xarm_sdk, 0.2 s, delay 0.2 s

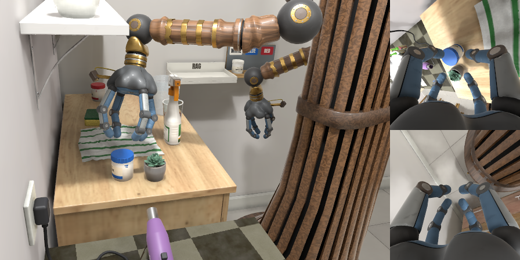R 332 -74 689, -4 -30 -95, 6 95 -30, 33, tips 0 -27 179, 26 0 179, 0 26 179, -26 0 179. L 85 687 931, -32 29 -91, 95 16 -28, 74, tips 0 47 178, 47 0 179, 0 -47 179, -47 0 179. Base. Camera -726 1014 1319, 76 -51 -39, -54 -84 6
right.set_servo_cartesian([332.2, -73.7, 689.2, -162.5, -1.0, 175.9])
right.set_gripper_position(144)
right.move_thumb(0.0, -26.6, 178.7)
right.move_index(26.1, 0.0, 178.8)
right.move_middle(0.0, 26.1, 178.8)
right.move_ring(-26.4, 0.0, 178.8)
left.set_servo_cartesian([85.1, 687.2, 931.1, -162.8, -18.7, 93.9])
left.set_gripper_position(324)
left.move_thumb(0.0, 46.7, 178.4)
left.move_index(46.9, -0.3, 179.2)
left.move_middle(0.1, -47.3, 179.0)
left.move_ring(-47.2, 0.5, 179.0)
base.move(0.0, 0.0, 0.0)

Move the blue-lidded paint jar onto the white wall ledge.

right.set_servo_cartesian([332.3, -73.8, 689.1, -162.5, -1.0, 175.9])
right.set_gripper_position(145)
right.move_thumb(0.0, -27.1, 177.8)
right.move_index(26.5, 0.0, 178.9)
right.move_middle(0.0, 26.5, 178.9)
right.move_ring(-26.8, 0.0, 178.9)
left.set_servo_cartesian([79.5, 690.4, 926.5, -162.7, -18.7, 94.7])
left.set_gripper_position(329)
left.move_thumb(0.0, 48.2, 178.9)
left.move_index(48.3, -0.3, 179.2)
left.move_middle(0.1, -48.9, 179.0)
left.move_ring(-48.9, 0.4, 179.0)
